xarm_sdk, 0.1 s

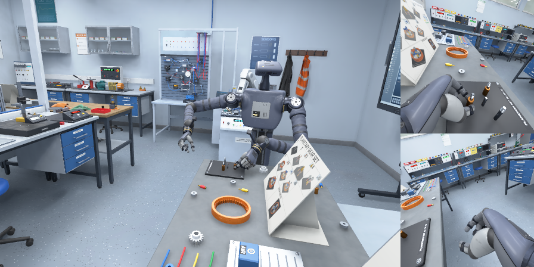R 583 -331 55, 36 68 -64, 89 -46 0, 12, tips 15 28 124, 15 66 126, 6 44 74, -10 41 66, -21 39 59. L 633 -27 31, 28 -69 -66, -94 -33 -5, 4, tips 16 -33 124, 16 -60 125, 7 -45 63, -10 -43 56, -22 -42 51. Base. Camera 1823 246 562, -89 -37 -28, -39 92 3
right.set_servo_cartesian([582.6, -331.3, 55.1, 179.6, -50.0, 62.7])
right.set_gripper_position(110)
right.move_thumb(15.1, 27.7, 124.4)
right.move_index(15.1, 66.4, 125.6)
right.move_middle(6.5, 43.8, 74.1)
right.move_ring(-10.0, 40.5, 66.3)
right.move_little(-21.4, 38.8, 59.2)
left.set_servo_cartesian([633.4, -27.3, 31.2, -175.7, -48.2, -74.0])
left.set_gripper_position(39)
left.move_thumb(15.8, -33.3, 124.3)
left.move_index(15.6, -60.4, 125.3)
left.move_middle(6.8, -45.1, 63.0)
left.move_ring(-10.2, -43.0, 55.5)
left.move_little(-21.9, -41.6, 50.6)
base.move(0.0, 0.0, 0.0)

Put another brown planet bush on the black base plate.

right.set_servo_cartesian([582.4, -331.1, 55.4, 179.6, -50.0, 62.7])
right.set_gripper_position(109)
right.move_thumb(15.2, 28.1, 124.4)
right.move_index(14.9, 66.1, 125.5)
right.move_middle(6.3, 43.2, 73.3)
right.move_little(-21.3, 38.9, 59.1)
left.set_servo_cartesian([633.4, -27.2, 31.3, -175.7, -48.3, -74.0])
left.set_gripper_position(66)
left.move_thumb(15.8, -30.8, 124.3)
left.move_index(15.7, -62.9, 125.3)
left.move_middle(6.8, -45.2, 63.0)
left.move_ring(-10.3, -43.2, 55.1)
left.move_little(-21.2, -40.8, 51.2)
